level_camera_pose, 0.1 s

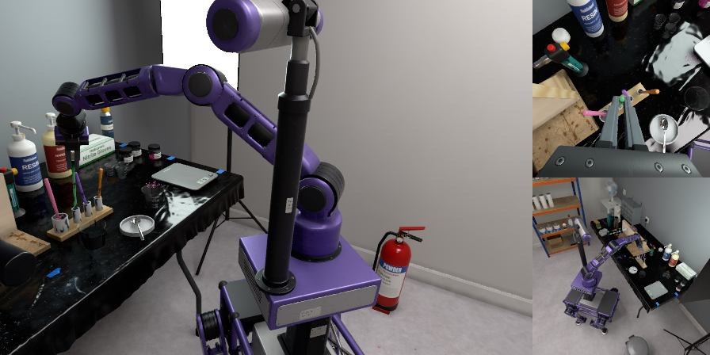R -536 481 1017, -26 90 34, 89 9 44, 8. Camera 1444, 3 43 90, 100 -7 0
R366620504474590534589509544008

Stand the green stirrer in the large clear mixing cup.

R369613506474590534590511542000
